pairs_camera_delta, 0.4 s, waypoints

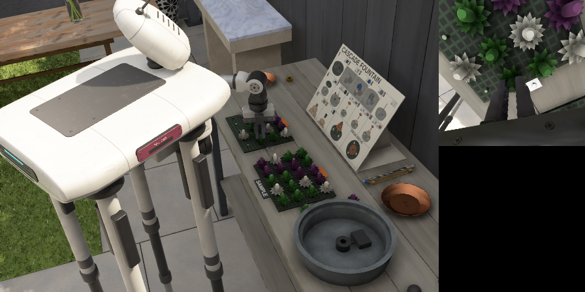R 152 -42 1846, 11 79 60, 99 -8 -7, 12. Base. Camera 1959, -10 -79 -60

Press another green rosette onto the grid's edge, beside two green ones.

grip=+18 | base forward=+0 left=+0 turn_left=+0.0
